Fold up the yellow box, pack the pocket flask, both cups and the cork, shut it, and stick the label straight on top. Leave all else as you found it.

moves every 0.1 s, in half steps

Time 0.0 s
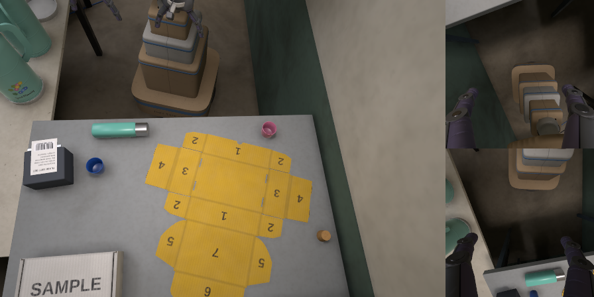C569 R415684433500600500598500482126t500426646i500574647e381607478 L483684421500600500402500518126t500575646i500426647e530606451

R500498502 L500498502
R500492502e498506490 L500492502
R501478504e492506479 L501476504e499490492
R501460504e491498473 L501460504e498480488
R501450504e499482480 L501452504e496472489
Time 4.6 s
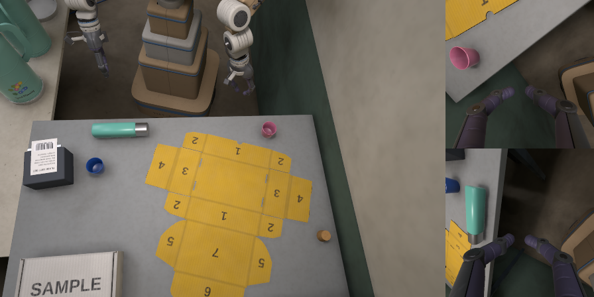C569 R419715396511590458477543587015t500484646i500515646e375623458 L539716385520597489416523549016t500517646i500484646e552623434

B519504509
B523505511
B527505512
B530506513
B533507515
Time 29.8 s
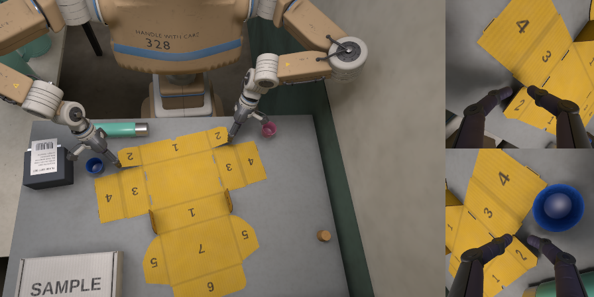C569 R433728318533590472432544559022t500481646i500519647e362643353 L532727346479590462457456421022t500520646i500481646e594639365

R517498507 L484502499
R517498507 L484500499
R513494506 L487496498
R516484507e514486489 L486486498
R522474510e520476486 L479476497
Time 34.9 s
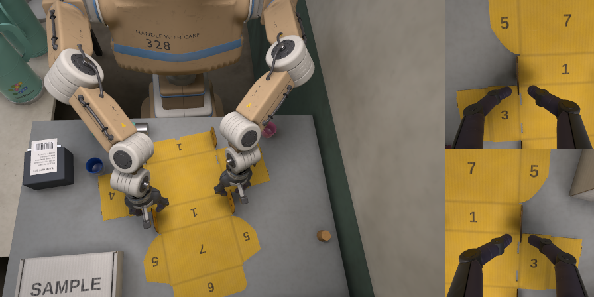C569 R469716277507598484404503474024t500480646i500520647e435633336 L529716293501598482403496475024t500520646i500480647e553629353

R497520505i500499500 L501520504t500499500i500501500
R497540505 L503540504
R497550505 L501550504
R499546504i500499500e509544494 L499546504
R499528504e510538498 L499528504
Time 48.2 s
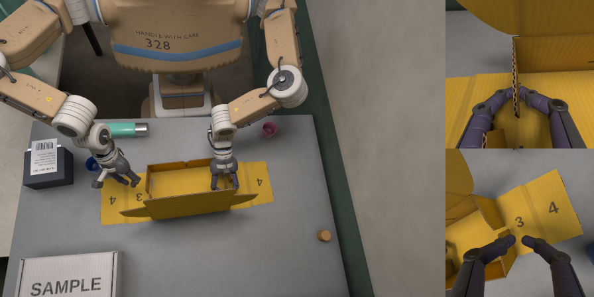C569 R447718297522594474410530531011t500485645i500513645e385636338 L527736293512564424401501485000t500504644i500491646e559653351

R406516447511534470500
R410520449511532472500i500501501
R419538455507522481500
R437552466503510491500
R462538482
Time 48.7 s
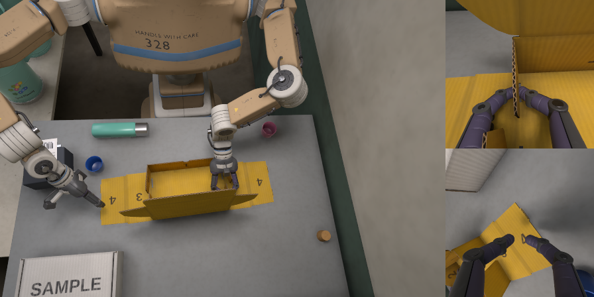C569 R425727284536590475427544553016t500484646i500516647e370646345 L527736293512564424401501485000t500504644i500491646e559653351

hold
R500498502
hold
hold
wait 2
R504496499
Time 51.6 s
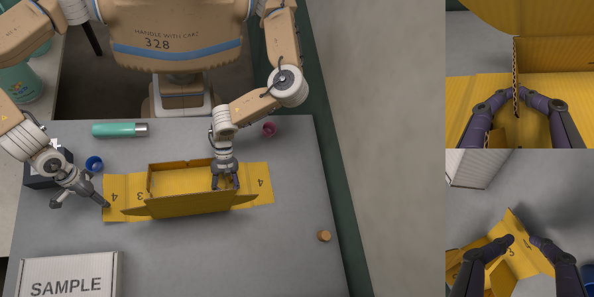C569 R432722285534590473428543554021t500484646i500521647e374643343 L527736293512563424401501485000t500503644i500491646e560652351

R534482510i500486496
R513498502t500493500i500497498
R468512491497500492500t500491500i500506500
R433528485492500487500i500510501
R441554488489500484500i500510501
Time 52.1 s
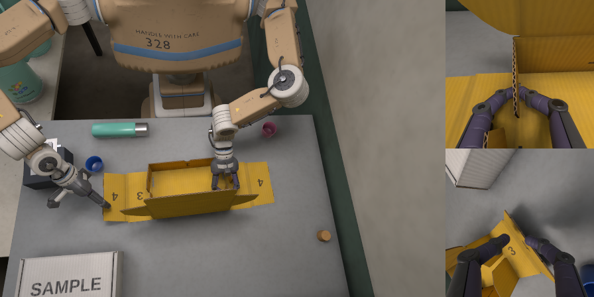C569 R431721284537589472429547553022t500477646i500515645e370645346 L527736293512563424401501485000t500504644i500491646e560652351

R467572496487500484500i500508501
R488550500 L499508504
Ri500503501
hold
hold
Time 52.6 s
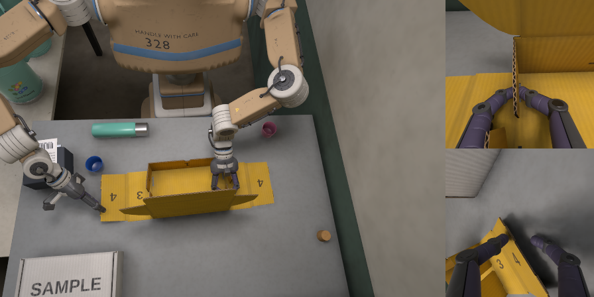C569 R424733283545583467433556549033t500475646i500525646e365652350 L527736293512563424401501486000t500504644i500491646e560652351

R533494515500502500500
R559486524500504500500
R552458519500504498500
R532430511498502498500
R528418507497500496500
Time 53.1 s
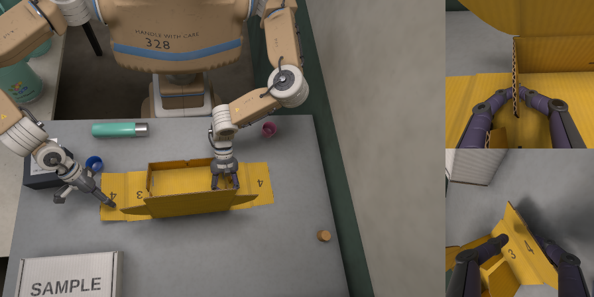C569 R433725286545582465435557551034t500475646i500525646e366650349 L527736293512563424401501486000t500504644i500491646e560652351

R536420506497500496500
R546424508497500496500e516464489 Le496512501
R557430510497500496500
R563440511497500496500i500498500
R571446512497498496500
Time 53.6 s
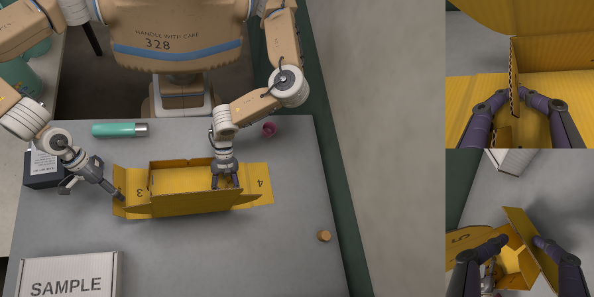C569 R446707288547580463437560549035t500475646i500526647e369641347 L527736293511563423401500486000t500503644i500491646e560652351

R577458513i500497500
R581468512500500498500
R586478514
R581486512
R552492509
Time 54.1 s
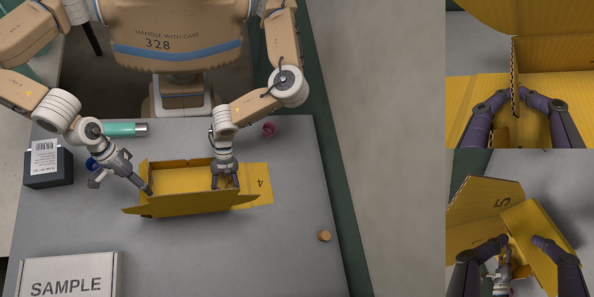C569 R467699291548579463438561548034t500475646i500525647e383637339 L527736293511563423401500486000t500503644i500491646e560652351

R515498504
R463502496i500498499e470500513
R423508491
R409518489
R409530489
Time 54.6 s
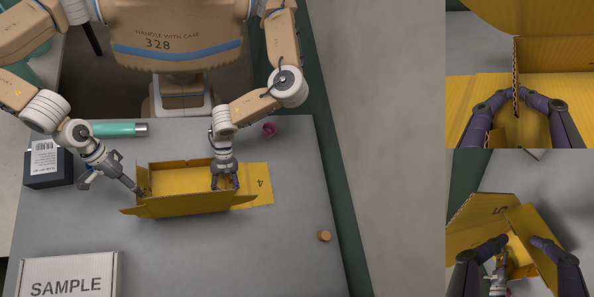C569 R456701289549579462438561548032t500475646i500523646e375638343 L527736293512563423401501486000t500504644i500491646e560652351

R406530482
R403528476t500505500i500496500
R400530475498500498500
R406538476497500496500t500505500i500496501
R434562483497500496500t500505500i500496501
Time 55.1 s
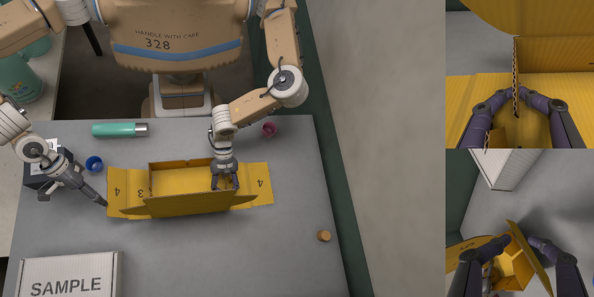C569 R430711283550578462439563548024t500479646i500520646e362645353 L527736293512563423401501486000t500504644i500491646e560652351

R470580493498500498500t500505500i500496500
R490558500t500504499i500495498
R498520502t500513495i500481492
Rt500505498i500493498
Rt500510496i500486494
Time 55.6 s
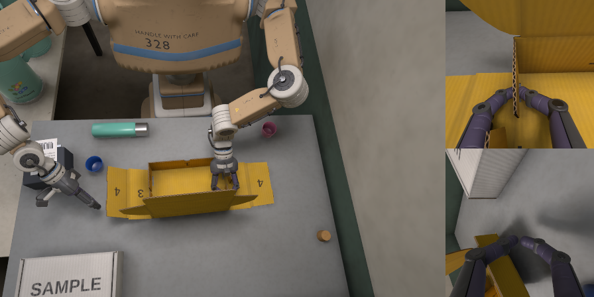C569 R426722282551577461439564547000t500491643i500506642e361651354 L527736293512563423401501486000t500504644i500491646e560652351

R507496503498500500500t500491503i500511504
R526486508496498501500e507488493
R547476514494494503500t500488503i500514504e514486485
R553470513489486508500t500491501i500511502
R548472510484478511500
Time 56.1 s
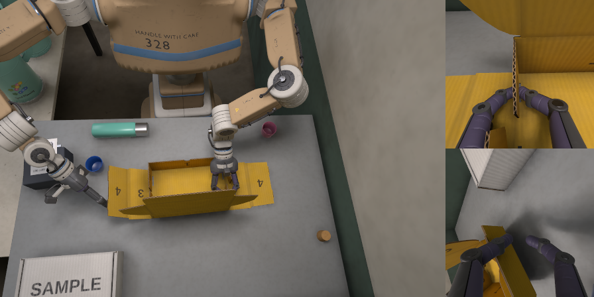C569 R433719284551576460435564541022t500480646i500519646e363649352 L527736293512563424401501486000t500504644i500491646e560652351

R552482507480468512500t500492500i500508500
R558494506478464512500t500493500i500506500
R562500504476464512500t500490500i500507500
R565500501475462510500t500491499i500506500
R565498499475462510500t500490499i500506500
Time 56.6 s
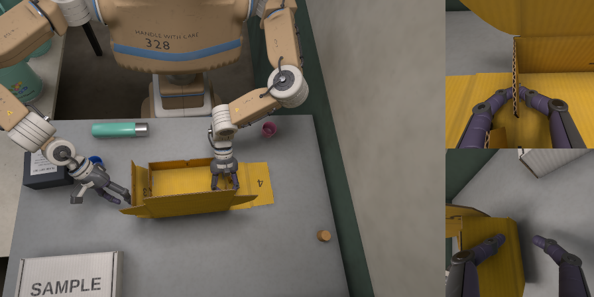C569 R448717284555574461421561505044t500468646i500528647e369648346 L527736293512563424401501486000t500504644i500491646e560652351

R565496499475462510500t500490500i500507500
R561496500475464510500i500505500
R562496497475464510500
R557498500480476512500
R554500505484488513500t500497501
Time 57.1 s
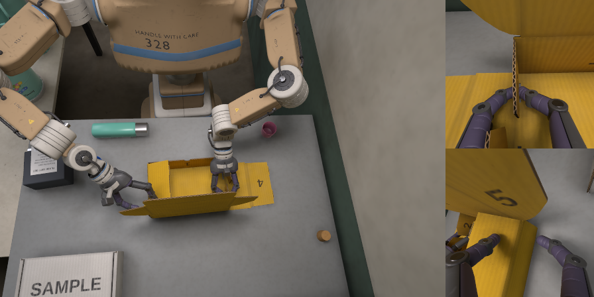C569 R462717283560572464420552470056t500462645i500535647e379648340 L527736293512563423401501486000t500504644i500491646e560652351

R544506509488500522500
R532512511489512530500t500500501e572474473
R522516512490520536500t500502500
R514518512491524540500t500504500i500498500
R508524511493526540500t500505500i500499500
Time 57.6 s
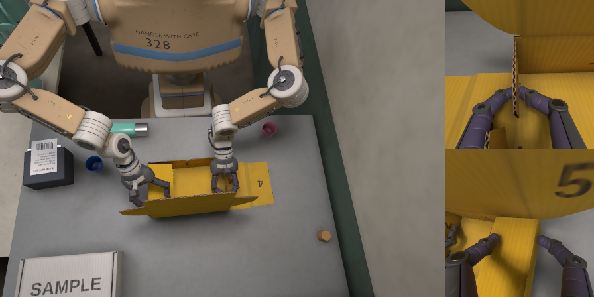C569 R471720285539580454409528471058t500460646i500535647e398642333 L527736293512563423401501486000t500504644i500491646e560652351

R504532510495528539500t500505500i500499500
R499536508494524536500t500505500
R495534507495520529500t500505499i500491498
R493536505497520527500
R494536503497518527500t500505499i500490498
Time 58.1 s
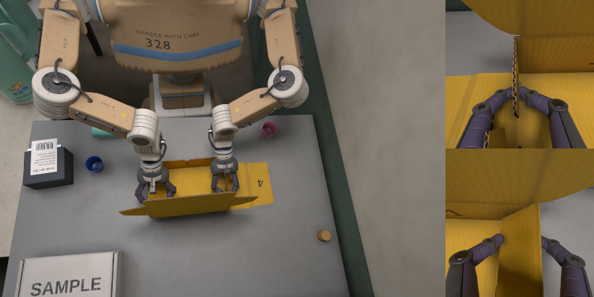C569 R470729286504584446401498489047t500468645i500531646e424645332 L527736293512563423401501486000t500504644i500491646e559652351

R496520503497512519500t500505500i500493500
R498506502497504509500t500506500i500494500
R498498502500492502500t500506499i500493499
R500498500502484500500t500507499i500490498
R500496498501488496500t500507499i500488498
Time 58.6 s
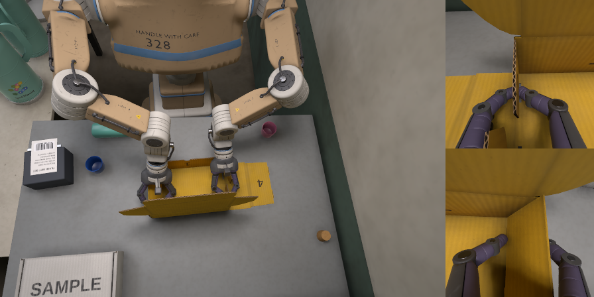C569 R469733287494583445401487491034t500474645i500525645e429646333 L527736293512563423401501486000t500504644i500491646e559652351

R498496500501494492500t500507499i500487497
R496494501502498486500t500508498i500485496
R494496499503500481500t500509497i500484495
R494496499502500477500t500510497i500483495
R492496499502500475500t500511497i500483495
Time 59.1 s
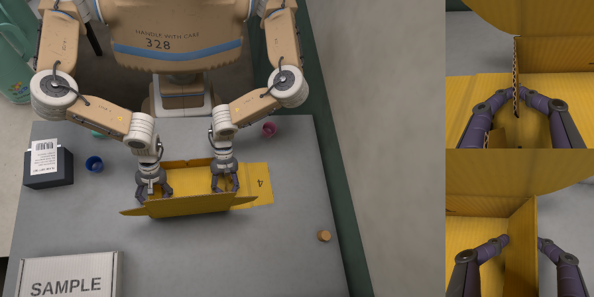C569 R468733286507584446401500488027t500476645i500521645e418646332 L527736293512563423401501486000t500504644i500491646e560652351

R492496499503500473500t500512497i500483495
R490496500503500473500t500513496i500482494
R490496500502500475500t500514495i500481493
R492496499503500479500t500516495i500481493
Rt500517494i500482493
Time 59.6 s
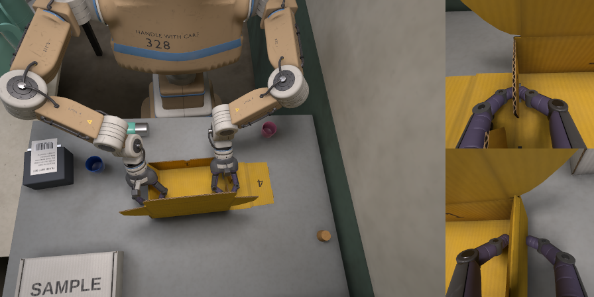C569 R467732286525582448403523489021t500478645i500515644e401648332 L527736293512563423401501486000t500504644i500491646e560652351

Rt500519494i500481493
R498498502500500498500t500520493i500480492
Rt500520492i500479491
Rt500520491i500477490
Rt500521491
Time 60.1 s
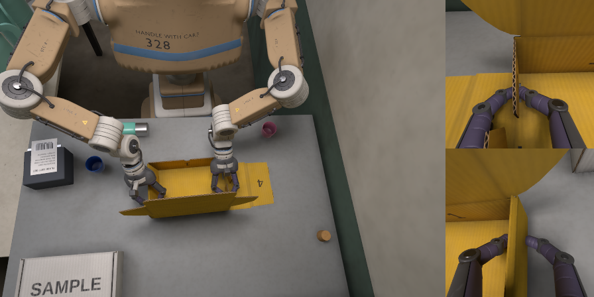C569 R467732286527581448404524488018t500479646i500514644e400649333 L527736293512563423401501486000t500504644i500491646e560652351

R500496500500500500500t500522490i500476489
hold
Rt500523489i500475487
Rt500512496i500487495
Rt500499500i500500501
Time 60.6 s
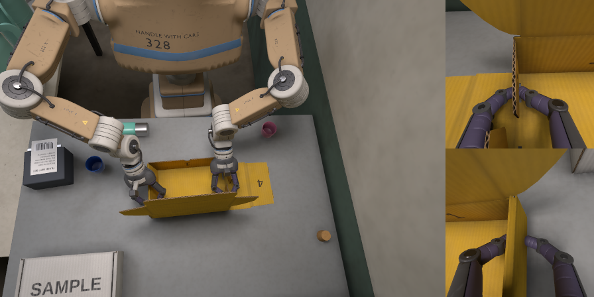C569 R466732286526581448404524488016t500480645i500513644e400648333 L527736293511563423401500486000t500504644i500491646e560652351

R503500504498500511500
R509504503495500531500i500499500
R513506504492500548500
R515508504493500556500i500498499
R513506504495500543500t500511497i500485495
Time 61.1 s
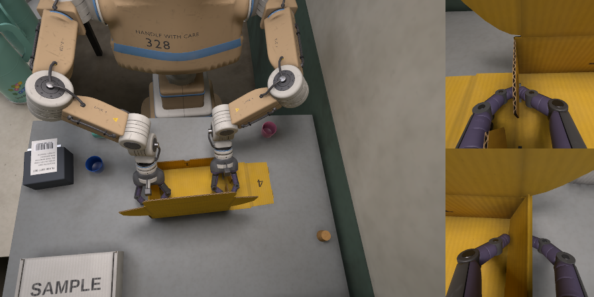C569 R467733286507583445401500488023t500477646i500517645e421647332 L527736293512563423401501485000t500504644i500491646e559652351

R507502505498500523500t500523490i500467483
Rt500531484i500454470
R503500506500500502500t500527485
R507496507501500494500t500525487i500456470
R511492506503500481500i500458471
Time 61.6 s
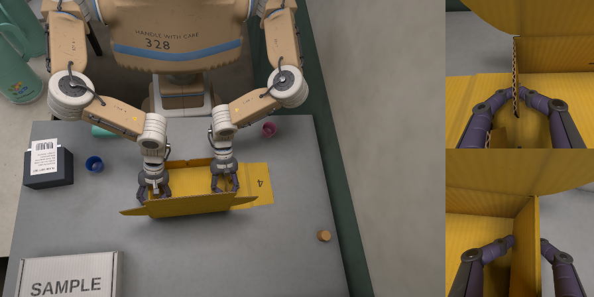C569 R467734286493583444402484488011t500486643i500514644e427647333 L527736293512563423401501486000t500503644i500491646e560652351

R509490505505500469500
R501492504506498464500
R497492505505498461500
R495494505507498456500
R495494505506500464500t500524487i500462474
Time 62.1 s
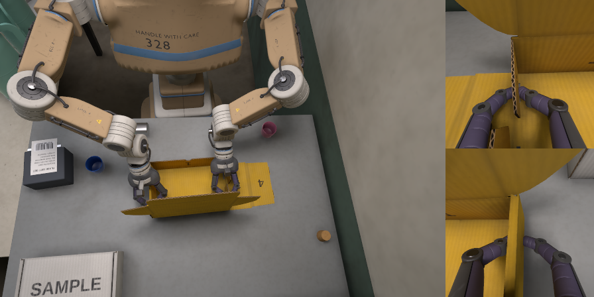C569 R466733286520583448402516488008t500485644i500510643e405648332 L527736293511563423401500486000t500504644i500491646e560652351

R499494504503500481500
Rt500526485i500464476 L499510504
hold
hold
Rt500525486i500466478
hold
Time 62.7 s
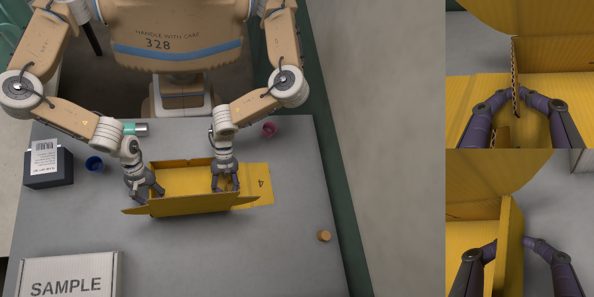C569 R466732286526582448403523488008t500485645i500509643e400649333 L527736293511563423401500486000t500503644i500491646e560652351

R505498503497500509500t500524487i500467480
R507502503495500529500
R509504503494500546500t500523487i500468480
R511504502493500554500t500522488i500470481
R509500505495502543500t500523487i500466477
